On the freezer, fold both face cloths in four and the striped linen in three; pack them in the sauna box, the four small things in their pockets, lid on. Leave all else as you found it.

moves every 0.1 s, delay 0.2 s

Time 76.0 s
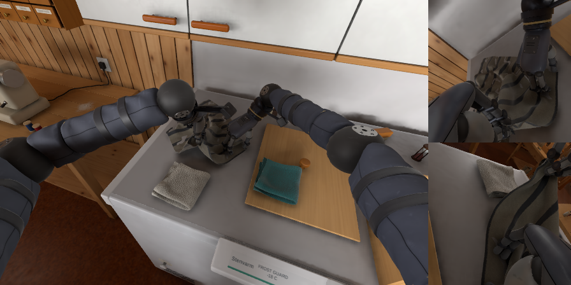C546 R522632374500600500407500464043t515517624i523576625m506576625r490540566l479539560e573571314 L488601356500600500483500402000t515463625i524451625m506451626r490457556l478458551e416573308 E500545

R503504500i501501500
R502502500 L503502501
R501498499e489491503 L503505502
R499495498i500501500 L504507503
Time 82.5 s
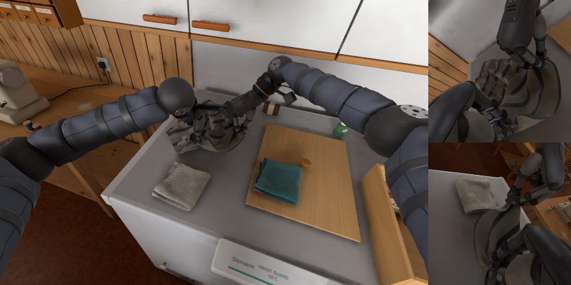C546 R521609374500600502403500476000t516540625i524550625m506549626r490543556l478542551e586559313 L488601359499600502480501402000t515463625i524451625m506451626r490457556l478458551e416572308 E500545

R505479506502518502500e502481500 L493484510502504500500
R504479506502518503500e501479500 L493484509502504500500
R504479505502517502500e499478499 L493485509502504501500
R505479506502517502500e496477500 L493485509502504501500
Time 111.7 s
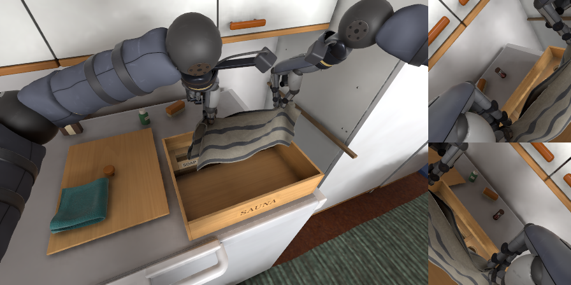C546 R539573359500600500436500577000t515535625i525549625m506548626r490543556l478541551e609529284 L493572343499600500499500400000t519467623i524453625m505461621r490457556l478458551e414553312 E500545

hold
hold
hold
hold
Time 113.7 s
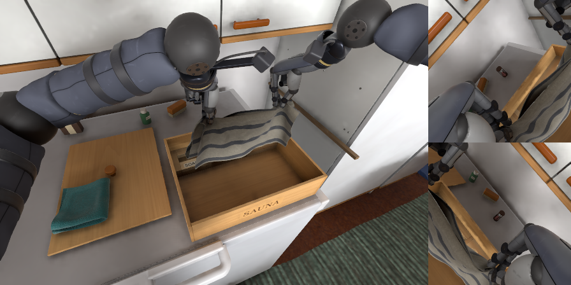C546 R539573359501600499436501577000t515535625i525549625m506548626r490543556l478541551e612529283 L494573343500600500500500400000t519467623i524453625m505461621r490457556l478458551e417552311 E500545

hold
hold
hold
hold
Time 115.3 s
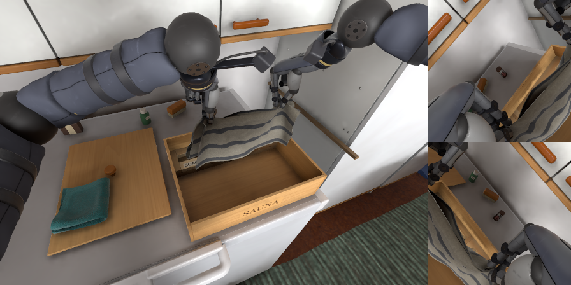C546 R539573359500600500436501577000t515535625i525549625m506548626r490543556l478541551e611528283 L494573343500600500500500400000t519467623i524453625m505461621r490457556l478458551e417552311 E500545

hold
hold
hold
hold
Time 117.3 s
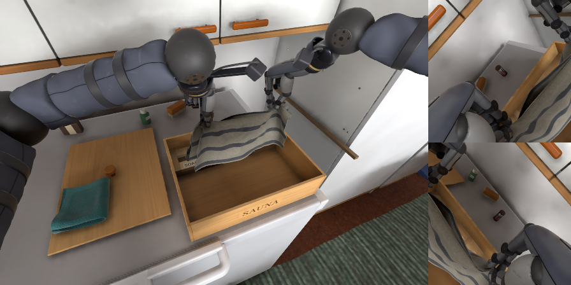C546 R537578364500600500436501577000t515535625i525549625m506548626r490543556l478541551e607530287 L491579348500600500499500400000t519467623i524453625m505461621r490457556l478458551e412553310 E500545

R496533499500500499500e496510507 L497536498500500500500
R505533483e505508499 L506533483499500500500
R512531471499500500500e512509493 L512529471498500499500
R515530466498500500500 L514526466498500499500
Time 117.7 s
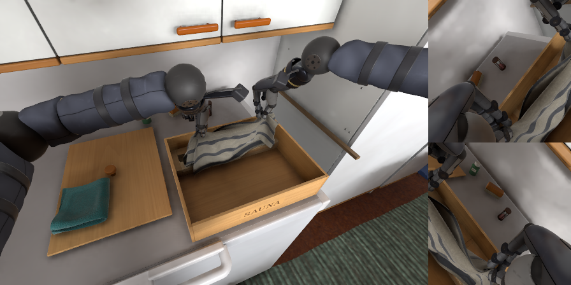C546 R533593369501600498435502576000t515535625i525549625m506548626r490543556l478541551e605535292 L489596353501600499500499400000t519467623i524453625m505461621r490457556l478458551e411561307 E500545

R513530466497500499500 L513526466498500499500
R510531467496500499500 L510527468497500499500
R508530469497500498500 L508528469496500499500
R508530469497500498500e511508489 L508528469496500499500
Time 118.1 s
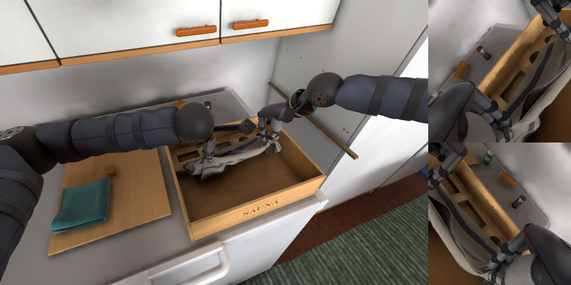C546 R537607357502600496435504576000t515535625i525549625m506548626r490543556l478541551e610540288 L493608341502600496500496400000t519467623i524453625m505461621r490457556l478458551e410570308 E500545

R508529469496500499500 L508526470497500499500
R509527471496500499500 L509524472497500499500e510513500
R509524475496500498500 L509522475496500499500e508512499
R508522480496500498500 L508521480496500498500e505513497
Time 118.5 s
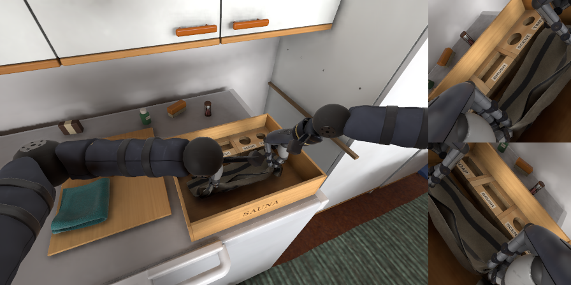C546 R542618344504600491435509575000t515535625i525549625m506548626r490543556l478541551e617544282 L497619328503600491500491400000t519467623i524453625m505461621r490457556l478458551e415578307 E500545

R505519485496500498500 L505519485496500498500e503510497
R502515489497500498500 L502515489496500499500
R499509493498500499500 L499509494498500499500
hold
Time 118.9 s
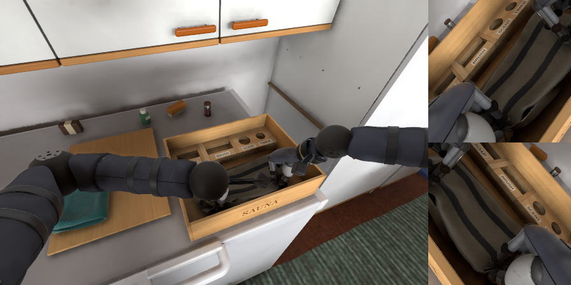C546 R545628335506599486435515575000t515535625i525549625m506548626r490543556l478541551e618547280 L501628319505599486500486401000t519467623i524453625m505461621r490457556l478458551e416583306 E500545

hold
hold
hold
Rt505539479i494483491m498484488r500499501l500500501 Lt501468485i494515492m499506494r499500501l500500501
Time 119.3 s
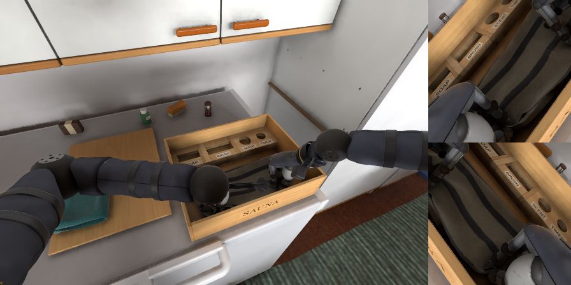C546 R546631333507598484435517574000t515535625i524548625m506548626r490543556l478541551e619548280 L502631317507598483500483401000t519466623i524453625m505461621r490457556l478458551e417585306 E500545

Rt502516492i498501498m500502496r500499502 Lt498487495i499497499m501488501r500501504
Rt500492499i501520501m500520500r500497506l501498505 Lt496507501i501479502m501472504r500502508l501503505
Rt500485500i501520501m500521500r500498506l500498504 Lt496514502i501479501r500501505l501502504
Rt500481502i500523500m500523502l500499503 Lt497518503i500477500m500475503l500501503
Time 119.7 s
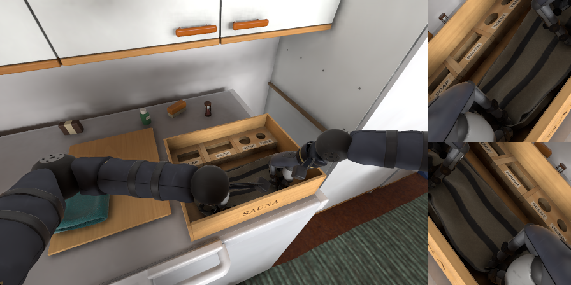C546 R546631333507598483435517574000t515536624i523551625m506550625r490542557l478541552e619548280 L502631317506598483500483401000t519465622i524451625m505457621r490458557l478458552e417585306 E500545

Rt500490501i499520500m500519502r500500502l500500502 Lt499509501i498481499m500485501r500500502l500500502
Ri499516499m500516501r500500502 Li498485499m500488501
Rt500501500i500511500m500513502r500500502l501500502 Lm500491501r500500502l500500502
Rr500500502 Lr500500502
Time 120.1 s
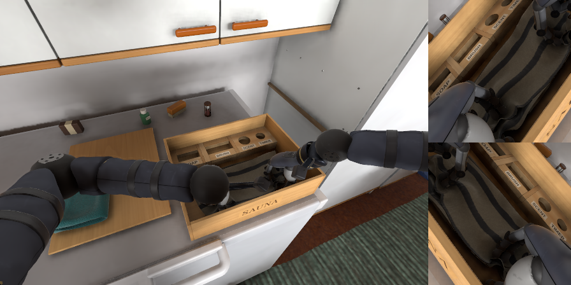C546 R546630333506598484435517575035t515520625i523571624m506570623r490540563l478540556e618548281 L501630317506598484500484401036t515479624i524428625m506429624r490459563l478460556e416585307 E500545

Ri500504501m500508503r500500502l500500502 Lt500499500i500498501m500495502l500500502
Ri501502502m501507504 Li500500501r500501501
Ri501501502m501506504 Li501501501l501500501
Ri501500502m501506504 Li501502501m500497502
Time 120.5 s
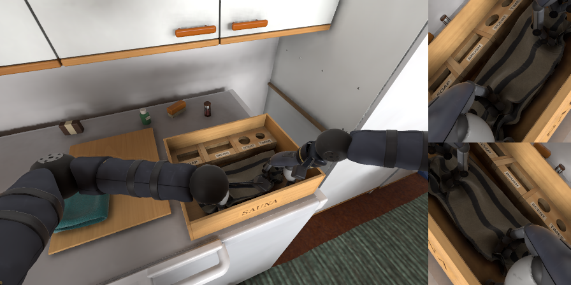C546 R546630334506599484435516575040t515521625i523578624m506575623r490540566l478540559e618548281 L501630317507598484500484401041t515479624i522422624m506425624r490459566l478461559e416585307 E500545

Ri501500501m500506503 Li501502501
Ri501500500m500506503 Li501503501m501497502
Ri501500500m500506503 Lm501497502
Ri500499500 Li500503500
R500506498i500499500 Li500503500m500497502
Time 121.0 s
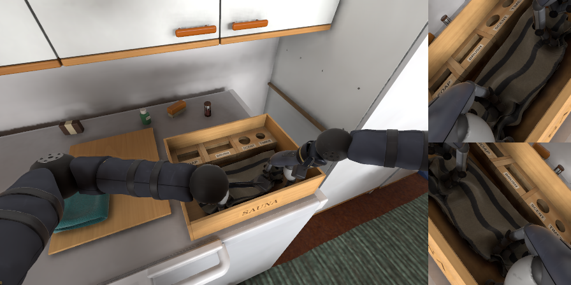C546 R546630334506599485435516575038t515521625i524575626m506573625r490540566l478540559e619548280 L501630318507599484500484401038t515479624i524424625m506426625r490460566l479460559e416585307 E500545

R500499499i500499500 L499498499i500503500
R499488500i500499500 L499487500
R498475501501500500500i500498500m501505502 L499474502501500501500
R497464502504500501500m500498499 L498463502504500501500m500502499
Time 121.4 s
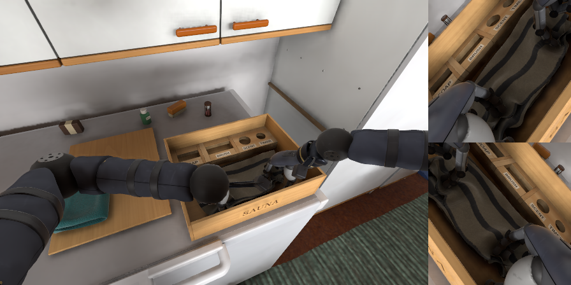C546 R546630333506599484435516575037t515521625i524574626m506573625r490540566l478540559e619547280 L501630317507599484500484401037t515479624i524427626m507427625r490460566l479460559e417584306 E500545

R497456502507500502500m500494498e506485488 L497456502507500502500m500503498e507466512
R497452501509500504500e507486485 L497453502509501504500i500499500e508449514
R496460502509498504500m500497499e506492488 L487459505509501504500e494444508
R494473503507496503500e502495495 L473470508507500503500m500501500e475459497
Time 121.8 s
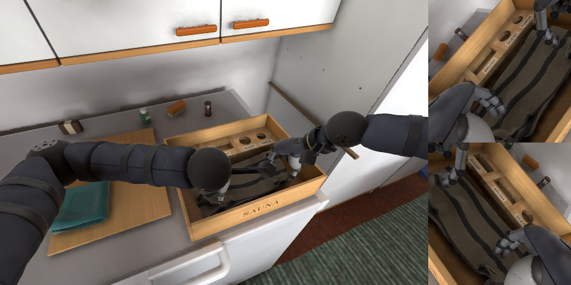C546 R546617334505599488435513575039t515521625i524572626m507577627r490540566l478540559e621542274 L501617318505599487500487401037t515479624i524428626m507425626r490460566l479460559e419575309 E500545

R489486503505495502500m500499499 L460483512e459480488
R485496503502495502500 L451492515501500500500
R484501504501494502500 L446496516
R484502503501494501500 L447497515
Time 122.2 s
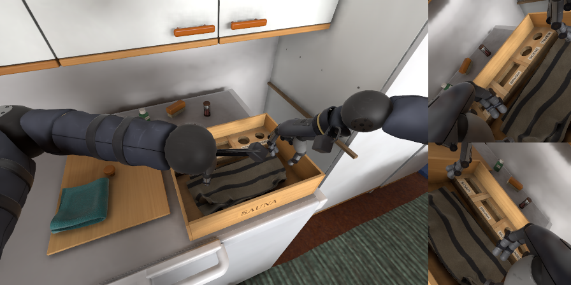C546 R542601337499600501431499573036t515521625i524572626m506573626r490540566l478540559e621540272 L489599323500600500500500400036t515478624i524427626m507428625r490460566l479460559e407558309 E500545

R487502502502494501500 L450497512
R491501501502494502500e495498508 L453496509
R492502499502494503500 L454495506
R490502499501493503500 L452495503
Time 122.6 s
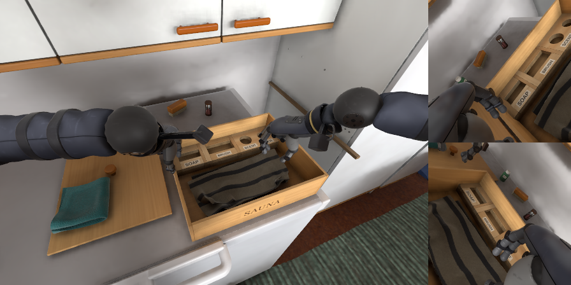C546 R538601338497600502425497566036t515521625i524572626m506572625r490540566l478540559e623540273 L469597329501600499500499400036t515478624i524427626m507428625r490460566l479460559e388557295 E500545

R488502501501493502500 L449497501500500500500
R485501503502494501500 L447498500
R483502503502494501500 L445499497
R484502503501493502500 L446499493
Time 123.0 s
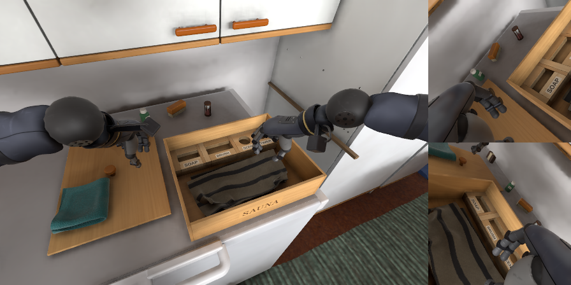C546 R533602339493600504420493559036t515521625i524572626m506572625r490540566l478540559e619541277 L449595332500600500500500400036t515478624i524427626m507428625r490460566l479460559e370557277 E500545

R486501502501493502500 L448499488
R488501501502494502500 L451498485
R490501501502495502500 L454497483
R490501501501496501500 L456497483
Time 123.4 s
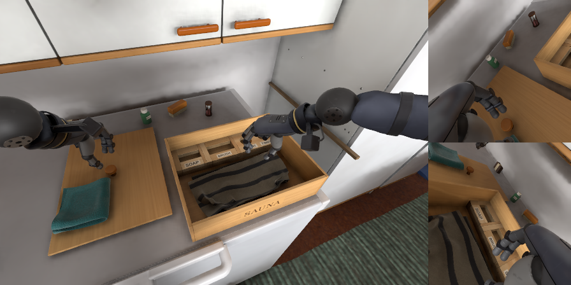C546 R527602341491599505414489549036t515521625i524572626m506572625r490540566l478540559e618542281 L424595329501600499500499400036t515478624i524427626m507428625r490460566l479460559e361556252 E500545

R491501501 L462499486
R492502501500499500500e493497508 L471501491
R494502501 L483501496
L493502498
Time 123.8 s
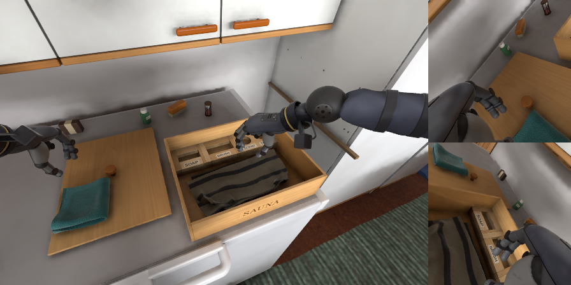C546 R522602343488599506411487544036t515521625i524572626m506572625r490540566l478540559e614543286 L404593323500600500500500400036t515478624i524427626m507428625r490460566l479460559e357554231 E500545

hold
hold
hold
hold
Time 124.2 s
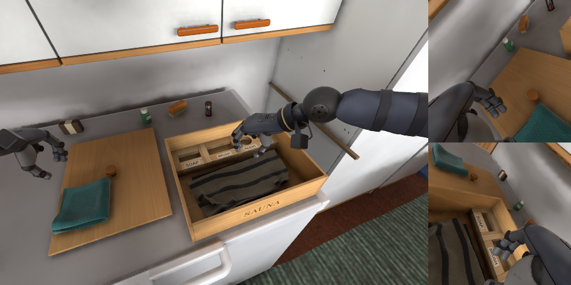C546 R521603343489599506411487543036t515521625i524572626m506572625r490540566l478540559e614542286 L401594322500600499500499400036t515478624i524427626m507428625r490460566l479460559e358553227 E500545

R500500498 L500500498
R498500497 L498500498
R496500497 L496501498
R497500497
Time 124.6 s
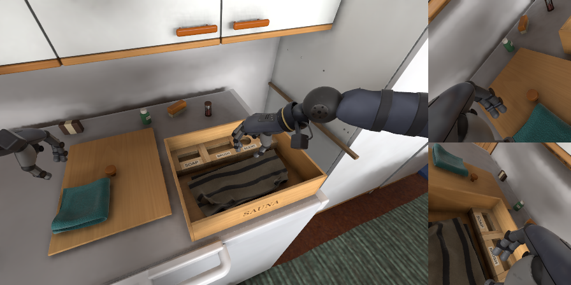C546 R521602343488599506411487543036t515521625i524572626m506572625r490540566l478540559e613542286 L400593322500600500500500400036t515478624i524427626m507428625r490460566l479460559e357553227 E500545

hold
L500501498
hold
B500500502
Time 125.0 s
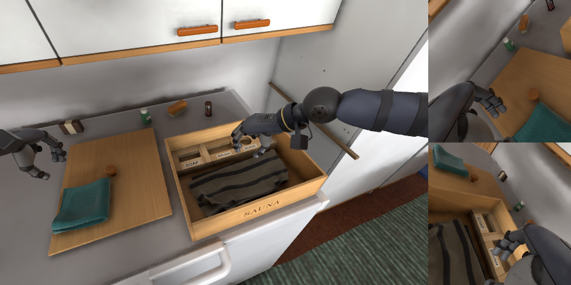C546 R521602342488599506411487543036t515521625i524572626m506572625r490540566l478540559e614542286 L400593322500600500500500400036t515478624i524427626m507428625r490460566l479460559e358553226 E500545

B500500510
B500500522
R497501499 B500500534
L496502498 B500500544
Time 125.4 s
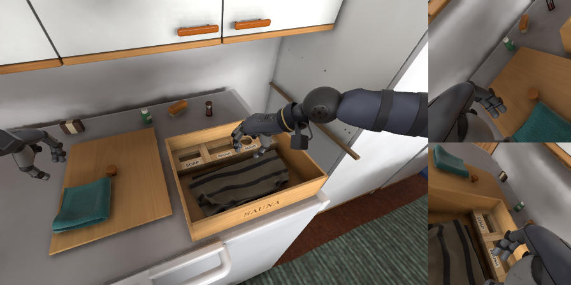C546 R520602342488599506411487543036t515521625i524572626m506572625r490540566l478540559e613542287 L400593321500600500500500400036t515478624i524427626m507428625r490460566l479460559e357553225 E500545

B501500552
R497500498 B501500560
B500500567
L502501501 B500500573
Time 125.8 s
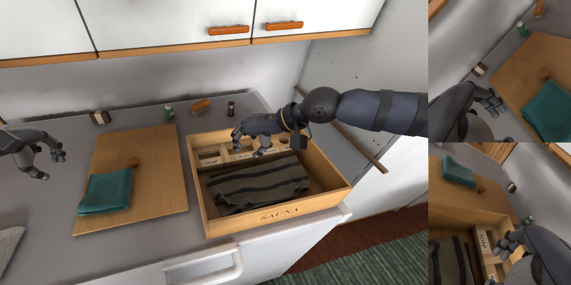C546 R520602343488599506411487543036t515521625i524572626m506572625r490540566l478540559e614542287 L400593322500600500500500400036t515478624i524427626m507428625r490460566l479460559e358553227 E500545

L500500499 B500500576
B500500578
R500501500 B500500578
B500500575
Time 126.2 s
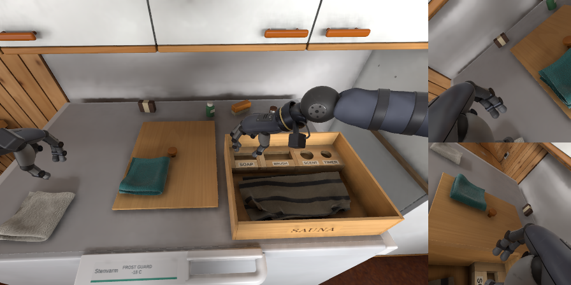C546 R520602344488599506411487543036t515521625i524572626m506572625r490540566l478540559e610542292 L400593323500600500500500400036t515478624i524427626m507428625r490460566l479460559e358553225 E500545

B500500572
B499500570
B499500561
R494502503 B500499552
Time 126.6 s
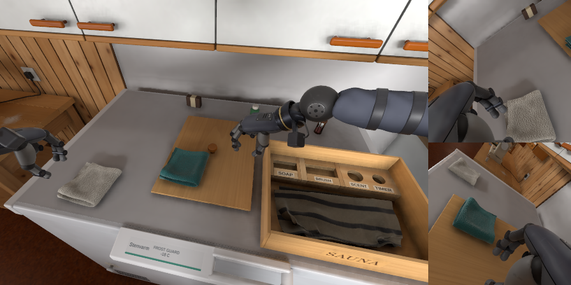C546 R520602345488599506411487543036t515521625i524572626m506572625r490540566l478540559e610543294 L400593324500600500500500400036t515478624i524427626m507428625r490460566l479460559e357554227 E500545

L495504503 B500499545
L500502501 B499498534
R501501499 B499498521
R499502501 B500498507
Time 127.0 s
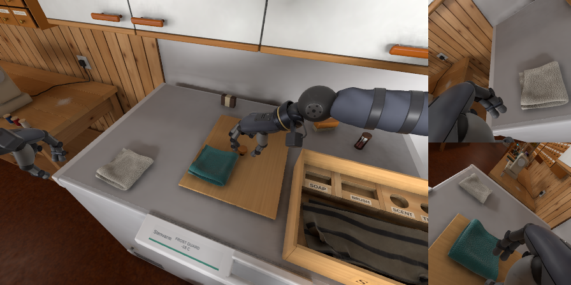C546 R519602345488599506411487543036t515521625i524572626m506572625r490540566l478540559e610543291 L398593324500600500500500400036t515478624i524427626m507428625r490460566l479460559e356554230 E500545

R497503504 L496505505
hold
hold
hold
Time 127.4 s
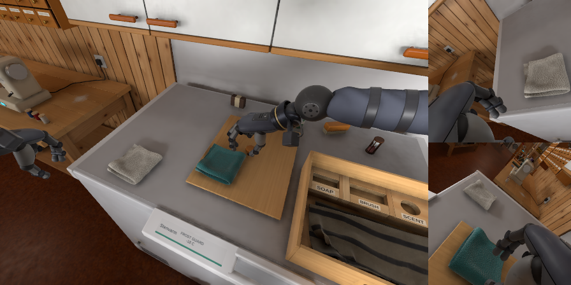C545 R517602346488599506411487543036t515521625i524572626m506572625r490540566l478540559e606543294 L396593325500600500500500400036t515478624i524427626m507428625r490460566l479460559e354554233 E500545

hold
R499502501
hold
hold
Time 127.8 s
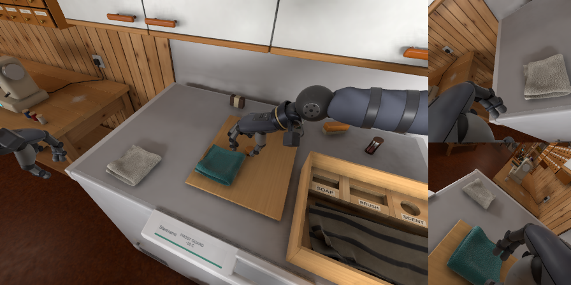C545 R517602346488599506411487543036t515521625i524572626m506572625r490540566l478540559e607543293 L397593325500600500500500400036t515478624i524427626m507428625r490460566l479460559e354554232 E500545

hold
L496502498 B500500500
L497502499 E486500
L498502501500500500500 E458500
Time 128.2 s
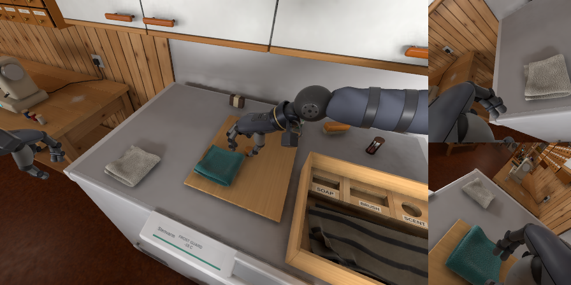C546 R516603345488599506411487543036t515521625i524572626m506572625r490540566l478540559e605542292 L395593324500600500500500400036t515478624i524427626m507428625r490460566l479460559e353553229 E500545

E427500
E409500
L501502503 E412500
L501502503 E437500
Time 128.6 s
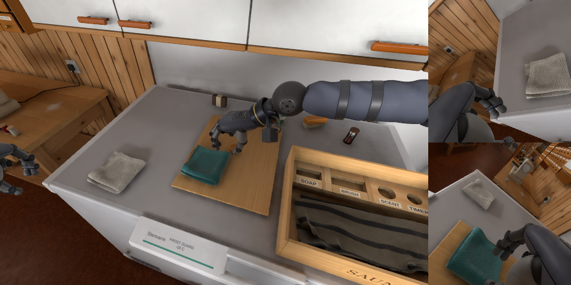C546 R499602347488599505405487530036t515521625i524572626m506572625r490540566l478540559e596542308 L383593309500600500515500401036t515478624i524427626m507428625r490460566l479460559e355554210 E492545

hold
L498502500
hold
hold
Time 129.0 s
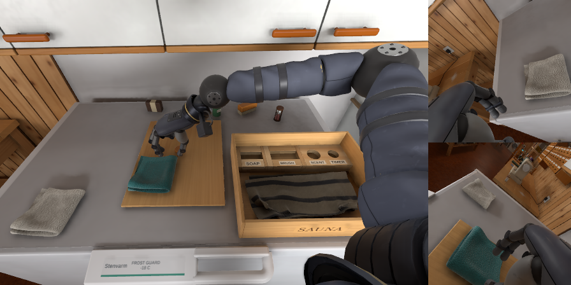C546 R463602342487599500401487500036t515521625i524572626m506572625r490540566l478540559e567542334 L364593271500600500544500410036t515478624i524427626m507428625r490460566l479460559e367554168 E474545

hold
hold
R497511500500500501500t500498500i500501500m500502500
R496521501500500502500t500496500i500504500m500504500
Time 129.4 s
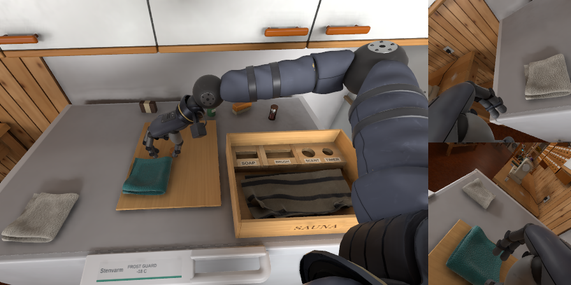C546 R461602341487599500401487498036t515521625i524572626m506572625r490540566l478540559e565542335 L363593268500600500545500411036t515478624i524427626m507428625r490460566l479460559e368553164 E473545

R495529502500501504500
R494534502500501505500 L499502503
R495536502499501504500e508517499
R495535501500501504500
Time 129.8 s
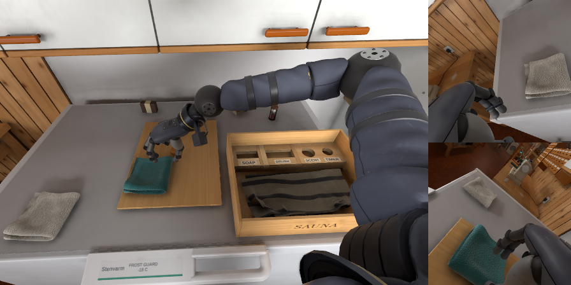C546 R460609342483599501401483498042t515518625i524576626m507576625r490540566l478540559e565546337 L364593269500600500545500411036t515478624i524427626m507428625r490460566l479460559e369554166 E473545

R495530500500501504500
R495525499
R496518498
R497513496
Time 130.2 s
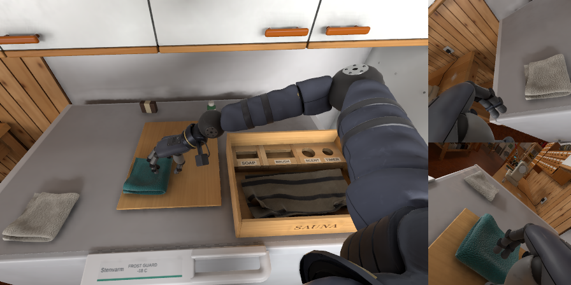C546 R459623342478598500402478500044t515518625i524576626m507576625r490540566l478540559e563554337 L364593269499600500545500411036t515478624i524427626m507428625r490460566l479460559e368554165 E473545

R497508496
hold
hold
hold
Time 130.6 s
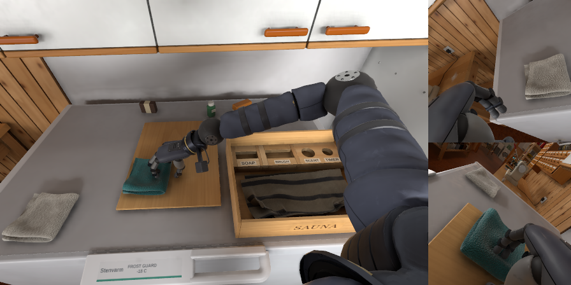C546 R458628342476597500403476500044t514518624i524576626m506576625r490540566l478540559e561556337 L363593268499600500545500411036t515478624i524427626m507428625r490460566l479460559e368553164 E473545

Rt502505500i500495500m500497501
Rt502506500m500496501
Rt501506500i500494500m500495500
Rt501505500i500494500m500494500
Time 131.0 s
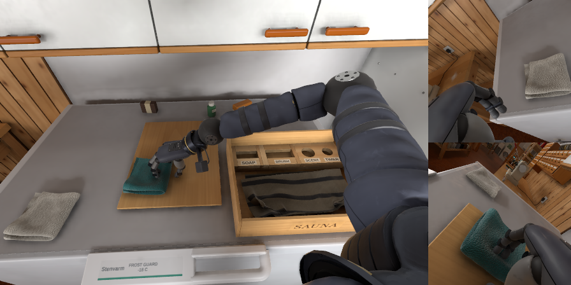C546 R458628343477597501403477500043t514518624i524575626m506575625r490540566l478540559e562557338 L363593269500600500545500411036t515478624i524427626m507428625r490460566l479460559e369554166 E473545

Ri500494500m500494500
Rt500504500i500493500m500494500
Rt500504500i500492499m500494499
Rt500504500i500492499m500493499
